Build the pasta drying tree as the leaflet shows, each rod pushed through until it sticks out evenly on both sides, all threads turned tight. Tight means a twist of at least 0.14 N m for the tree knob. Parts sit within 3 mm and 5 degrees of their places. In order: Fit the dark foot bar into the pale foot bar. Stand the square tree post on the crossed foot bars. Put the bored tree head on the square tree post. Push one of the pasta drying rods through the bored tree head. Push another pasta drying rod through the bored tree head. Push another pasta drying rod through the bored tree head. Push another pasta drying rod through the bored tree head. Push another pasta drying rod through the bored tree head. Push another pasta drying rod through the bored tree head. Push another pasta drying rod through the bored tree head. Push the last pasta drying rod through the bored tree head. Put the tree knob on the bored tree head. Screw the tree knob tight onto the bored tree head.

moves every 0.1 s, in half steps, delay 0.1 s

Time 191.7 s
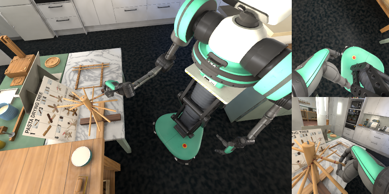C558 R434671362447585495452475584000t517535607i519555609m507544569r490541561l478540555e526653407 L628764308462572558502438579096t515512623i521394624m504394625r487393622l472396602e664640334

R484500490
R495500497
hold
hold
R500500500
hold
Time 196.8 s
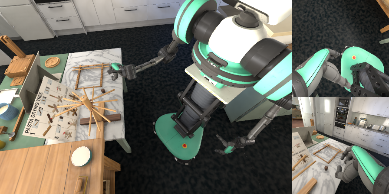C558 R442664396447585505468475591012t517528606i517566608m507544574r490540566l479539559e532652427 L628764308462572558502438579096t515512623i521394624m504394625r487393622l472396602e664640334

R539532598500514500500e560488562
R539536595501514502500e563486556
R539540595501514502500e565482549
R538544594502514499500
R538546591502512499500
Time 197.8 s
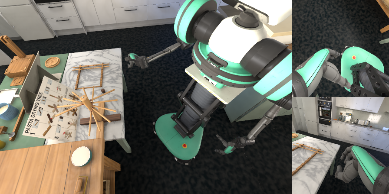C558 R463687445448584516489475596012t517528606i517566608m507544574r490540566l479539559e564644450 L628764308462572558502438579096t515512623i521394624m504394625r487393622l472396602e664640334

R526546562502508499500
R519534544500506500500
R511520525
hold
hold
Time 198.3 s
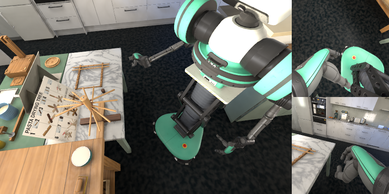C558 R468696457450584519495475597012t517528606i517566608m507544574r490540566l479539559e571641452 L628764308462572558502438579096t515512623i521394624m504394625r487393622l472396602e663640334

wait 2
R500500500
B502494503
B506485509
B511473515
B516463521
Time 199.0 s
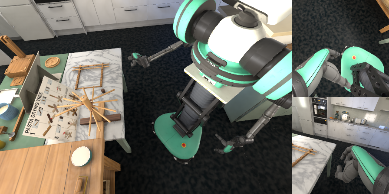C558 R464695456449584519493474596012t517528606i517566608m507544574r490540566l479539559e567641453 L626765310461572557501438578096t515512623i521394624m504394625r487393622l472396602e661640336

B520453527
B524446531
B526441534
B527439536
B527438536
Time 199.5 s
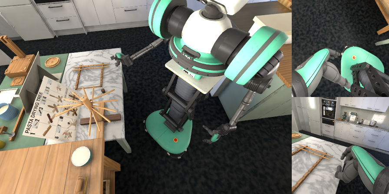C558 R429696457448584513483475595012t517528606i517566608m507544574r490540566l479539559e536641464 L606764329455572553492438578096t515512623i521394624m504394625r487393622l472396602e641640356

B527439535
B525442533
B522448530
B519456525
B515466520
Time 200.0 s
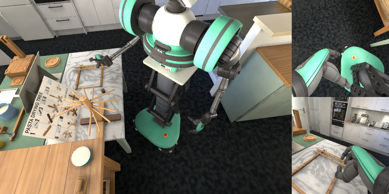C558 R391697454447584507472475593012t517528606i517566608m507544574r490540566l479539559e495641472 L581764347450573547483439577096t515512623i521394624m504394625r487393622l472396602e612640379

B510476514
B505488507
R507494499
hold
hold
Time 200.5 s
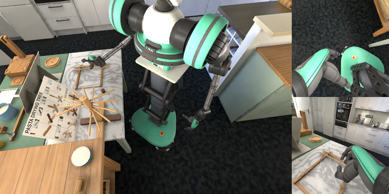C558 R380696451446584505469475592012t517528606i517566608m507544574r490540566l479539559e481641474 L575764351448573545480438576096t515512623i521394624m504394625r487393622l472396602e602640385

hold
hold
hold
hold
hold
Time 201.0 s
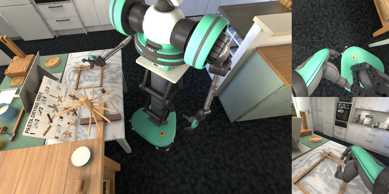C558 R380696451446584505469475592012t517528606i517566608m507544574r490540566l479539559e481641474 L575764351448573545480438576096t515512623i521394624m504394625r487393622l472396602e602640385

hold
hold
R491524523500504500500
R482546547500508500500
R479560562500510500500
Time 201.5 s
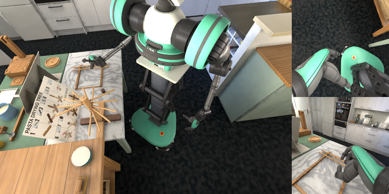C558 R380699455446584506471475592012t517528606i517566608m507544574r490540566l479539559e481641474 L575764351448572545480438576096t515512623i521394624m504394625r487393622l472396602e602640385

R483560567501512502500e482506494
R485560573501514502500
R488558576500514500500
R491556573500514500500
R494554568500512500500
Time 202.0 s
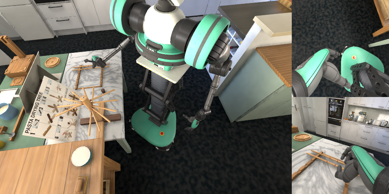C558 R376715473447584512481474595012t517528606i517566608m507544574r490540566l479539559e476643472 L575764351448572545480438576096t515512623i521394624m504394625r487393622l472396602e602640385

R493548553500510500500
R494540536500506500500
R494530518500504500500
R495520507
R496510501
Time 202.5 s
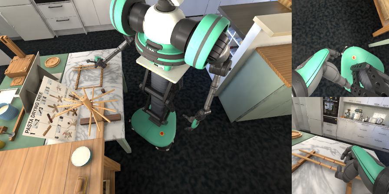C558 R375725484447584516488474596012t517528606i517566608m507544574r490540566l479539559e472645468 L575764351448572545480438576096t515512623i521394624m504394625r487393622l472396602e602640385

hold
hold
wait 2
R496522501
R490542503e466510479
R486548502e462510474
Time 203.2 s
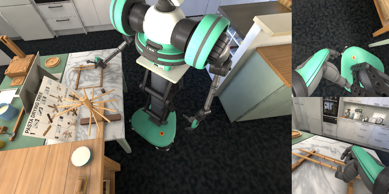C558 R374728484447584516488474596012t517528606i517566608m507544574r490540566l479539559e470646467 L575764351448572545480438576096t515512623i521394624m504394625r487393622l472396602e602640385

R487538500
R492526499
R496514498
hold
hold
